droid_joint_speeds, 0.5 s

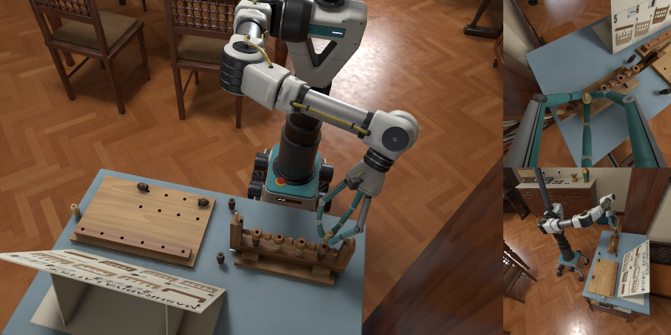R joints 109 1 -95 73 -108 98 44, 654 81 952, 44 -30 -84, -83 -48 -27, 16, tips 0 -15 199, 11 7 199, -13 7 199. Torso joints 261. Base. Camera 1143 -52 1758, -63 -8 -77, -18 98 5

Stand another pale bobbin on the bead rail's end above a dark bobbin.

[0.00, 0.00, 0.00, 0.00, 0.00, 0.00, 0.00, 0.99, 0.000, 0.000, 0.000, 0.000, 0.000, 0.000, 0.000, 0.000, 0.000, 0.000, 0.000, 0.000, 0.000]
